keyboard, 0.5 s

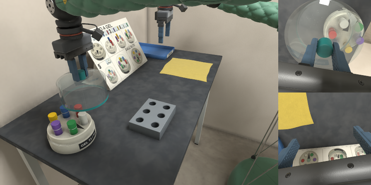R 115 246 889, 0 100 0, -37 0 -93, 110. L -195 261 530, 0 100 0, -47 0 -88, 29. Base. Camera 474, -1 53 85, 100 3 0

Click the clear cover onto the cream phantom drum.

L> a44 f8 s56 x29
